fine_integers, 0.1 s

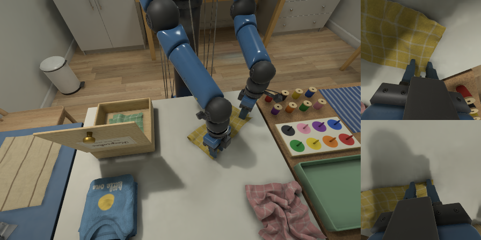R 564 25 16, 11 9 -99, 63 -78 0, 30. L 404 191 14, 0 0 -100, -75 66 0, 30. Base. Camera 824 -124 609, -58 4 -81, 12 99 -4
56375,2529,1571,-29121,-10250,-2050,2976,40433,19109,1410,12949,-28621,36,3037,0,0,0

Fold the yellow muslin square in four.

56639,2218,1985,-29135,-10263,-2025,2984,40155,19426,1827,12949,-28594,9,3037,-1,-22,-2
